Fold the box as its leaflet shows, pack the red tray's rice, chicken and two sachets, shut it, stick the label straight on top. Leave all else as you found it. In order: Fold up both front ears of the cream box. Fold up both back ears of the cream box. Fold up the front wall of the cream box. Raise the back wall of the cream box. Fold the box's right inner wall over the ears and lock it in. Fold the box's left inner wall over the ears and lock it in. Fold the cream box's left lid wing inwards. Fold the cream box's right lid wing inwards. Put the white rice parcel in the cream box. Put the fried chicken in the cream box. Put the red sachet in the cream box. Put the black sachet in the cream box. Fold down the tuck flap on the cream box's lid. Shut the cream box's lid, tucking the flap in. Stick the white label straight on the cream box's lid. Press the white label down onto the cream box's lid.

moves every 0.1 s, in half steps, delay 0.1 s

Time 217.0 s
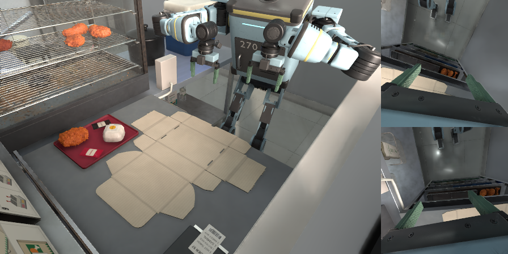C538 R518629503500600500583500445110e466582560 L575615466501600500583500444110e645578439

hold
R500490500e502504501 L500490500e497504501
R500472500497500501500e507500503 L500472500497500501500e495502507
R501456498e513488505 L500456500e497490514
R500452500e516476508 L500452500e500478517
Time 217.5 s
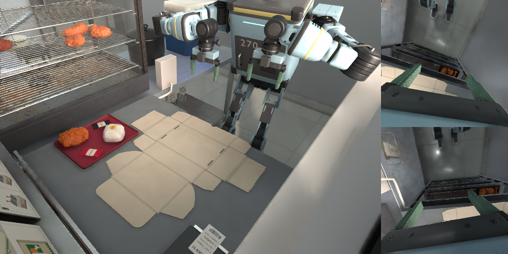C538 R518624503500600499583500445110e467583560 L575611466500600499583499444110e644578439

R500462500e517476511 L500462500e501476520
R500482500503500499500e515488510 L500482500e502488518
R499502502e511506504 L500502500503500499500e500506511
R501510503503500499500
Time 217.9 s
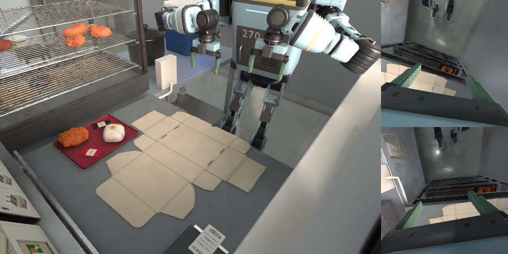C538 R518617503500600500583500445110e470578562 L575604466500600499583499444110e645573443

hold
hold
L500498500
L500500500
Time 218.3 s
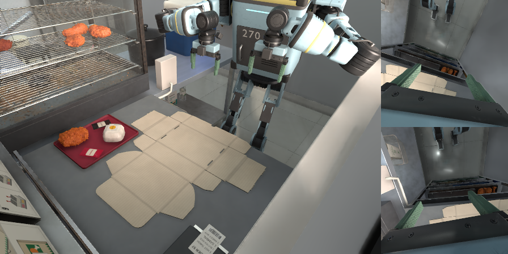C538 R518618504501600501583500445110e471579562 L575605466500600500583500444110e644575444

L498502499500498500500
L497506501501496498500e498494499
L495514502501494498500e501486498
L493520502501490498500e501480498
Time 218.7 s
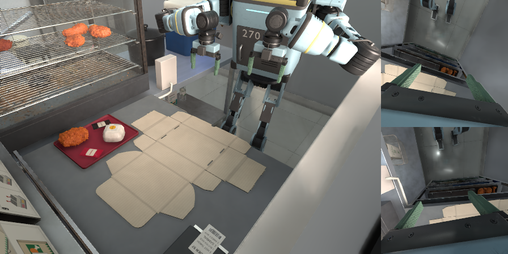C538 R518618504501600500583500445110e471579562 L574606466501600501584499445110e644575444

L492526499501486498500e501478498
L493532497501482498500e503474499
L494538493501480498500e505470498
L498542489499476497500e505466498
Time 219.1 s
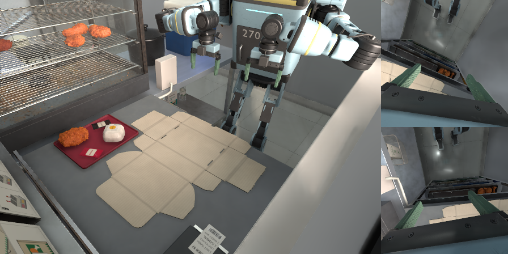C538 R518618504501600500583500445110e471579562 L573612466503600501589498455110e644570443

L502546484499472497500e507464498
L504546478498470499500e509462499
L510546474498470499500e511462500
L514546469498468499500e510464502
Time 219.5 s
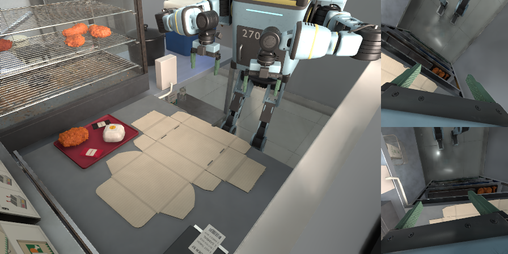C538 R518618504501600500583500445110e471579562 L573623462504600501597496475110e646562443

L518540464497468501500e512464502
L521538461497470501500e514466503
L523534462497472501500e514472503
L521524463496474500500e511472504
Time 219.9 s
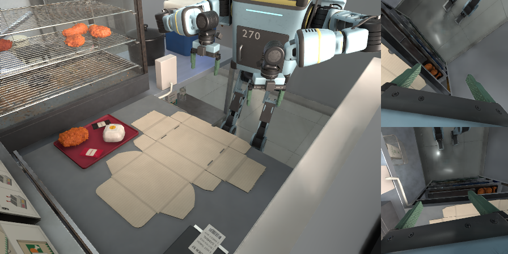C538 R518618504501600500583500445110e471580562 L577632454504600500600496498110e648555443

L520522469496478500500e509478504
L518518475497482501500e507482503
L514512480497486501500e508488501
L509506488e506494500
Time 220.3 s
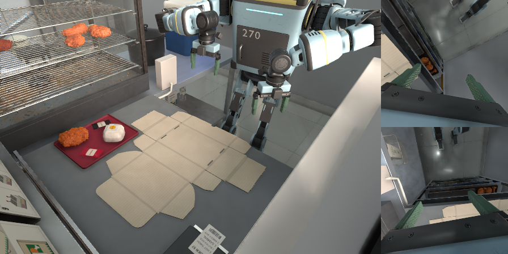C538 R518618504501600501583500445110e471579562 L581636448504600499599496514110e650550444

Le502496501
L500498500500500500500
hold
hold
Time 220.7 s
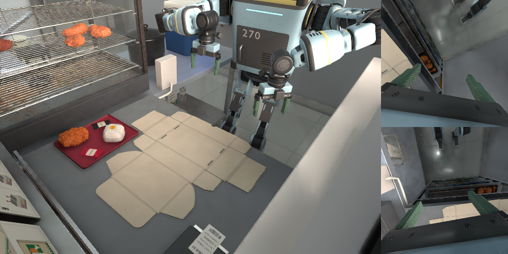C538 R518618504501600500583500445110e471579562 L582636447503600498599497516110e650549444

hold
B507504496
B519511489
B533519482
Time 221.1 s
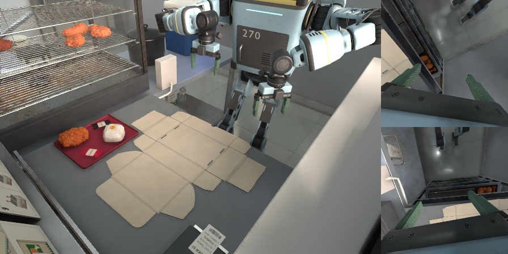C538 R518618503500600500583500444110e471579562 L581636446503600498599497515110e650549443

B543525477
B549528474
B550528474
B546526475
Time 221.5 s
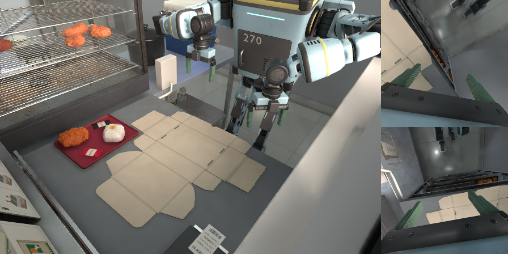C538 R511618487501600500579500438110e469579551 L570637425503600498600497508110e640549421

B539522479
B528516484
B514509492
hold
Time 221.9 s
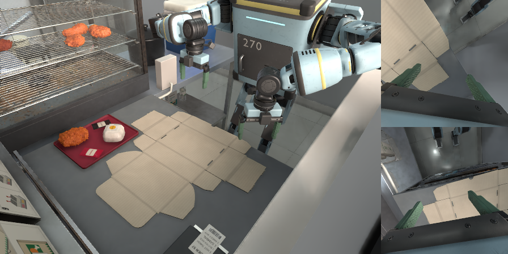C538 R505619474501600501575500434110e466579540 L560637409503600498600497502110e629549399

hold
R500498504
hold
hold
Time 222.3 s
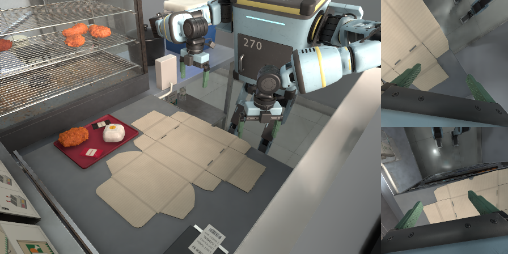C538 R505618475501600500575500434110e466579539 L561636411503600497600497502110e628549398

hold
hold
hold
hold
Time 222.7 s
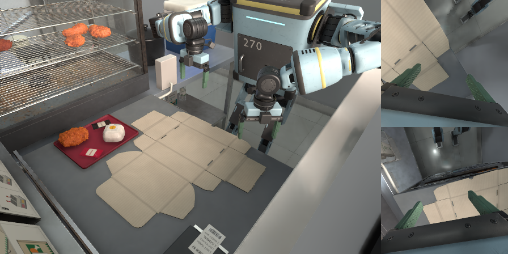C538 R505618475501600500575500434110e466579539 L561636410503600498600497502110e628549398

hold
hold
R500504500500502500500
R499508497502506501500e498488499
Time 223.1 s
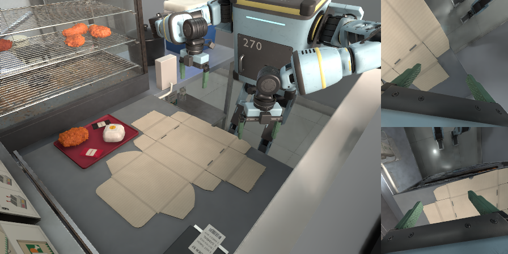C538 R505618475501600500575500434110e466579539 L561636410503600498600497502110e628549398

R495516496503508499500e496476500
R491520495503512499500e495470502
R486526497504516500500e495468502
R480526497504520501500e495462502
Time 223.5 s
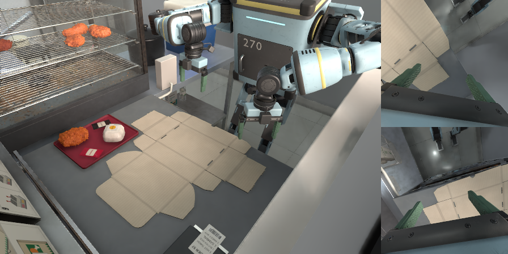C538 R504622474501600502570501429110e466575539 L561636410503600498600497502110e628549398

R473532498504524501500e493458506
R466532500502528501500e495454509
R458532503501530503500e496454511
R451530505499532502500e498454512
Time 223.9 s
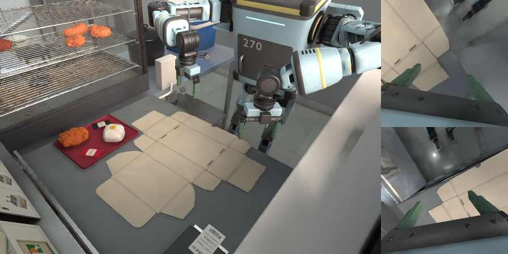C538 R498629474501600505555504417110e465567540 L561636410503600498600497502110e628549398

R446528507499532502500e499456515
R443522508499530504500e499460515
R445518509498528506500e499464513
R449516510498526506500e499470513
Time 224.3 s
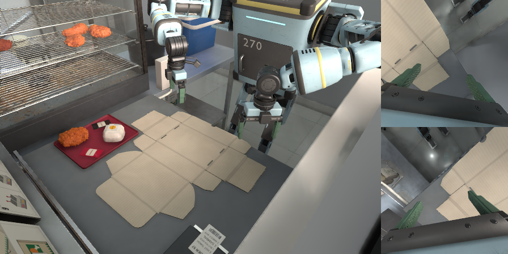C538 R486635475500600504535504406110e464557543 L561636410503600498600497502110e628549398

R456508509497522503500e500476511
R467506507497516503500e501482509
R481504504e500490504
R491500501499504502500e501492503
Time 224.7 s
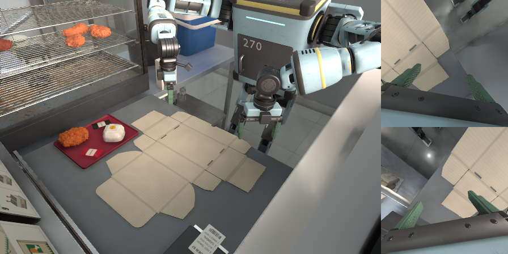C538 R478637477497600503521503402110e464552545 L561636410503600498600497502110e628549398

hold
R500498500500500500500
hold
R500502500500500500460 L500502500500500500460
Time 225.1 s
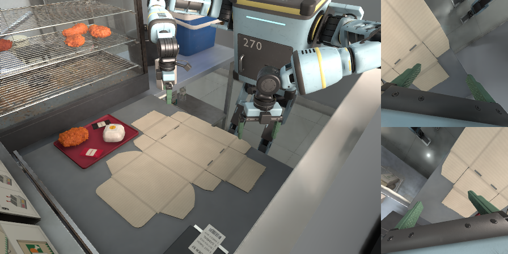C538 R477637477497600503520503402110e464551545 L561636410503600498600497502110e628549398

R501528498503500499460 L501528498501500496460
R500562496508498497460 L501560496505500493460
R500584494510498495460 L500580494507500492460
R498580493508498495460 L498580493507500494460
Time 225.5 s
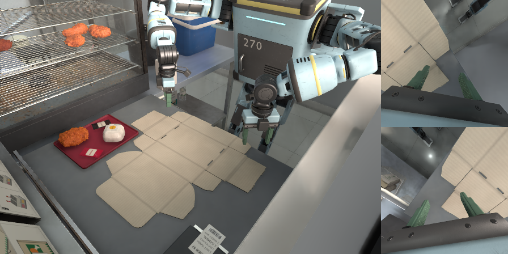C538 R477646477499600506521506402067e465555542 L561645410507600500600493502064e626553398

R500554496505498498460 L501554496504500495460
R501520498502500501460 L503520499501500498460
R502500501500500500469 L500500500499500502472
hold
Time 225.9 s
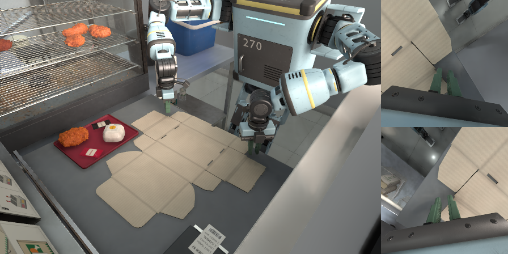C538 R477655476500600510521509403010e466562537 L561654409509600502600491502007e622560398

R500502500
hold
hold
hold
R498514499499500504500 L499514502496500499500
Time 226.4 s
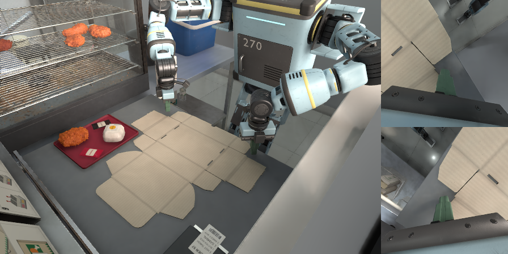C538 R477655476501600510522509403000e466562537 L561654409509600502600491502000e623560398

R498528499498500506500 L499528502494500498500
R501528498e504508484 L499530504
R504516495 L494518504e484504502
R513508488 L487508512
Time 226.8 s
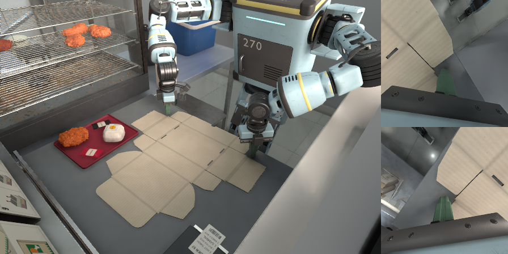C538 R477659476499600509521509403000e466564536 L561658409510600500599490502000e620562398

R522506481 L478508519
R522496483501500498500 L478496517503500499500
R514482490501500496500 L484484513504500500500
R510466497500502494500 L488466510506500502500
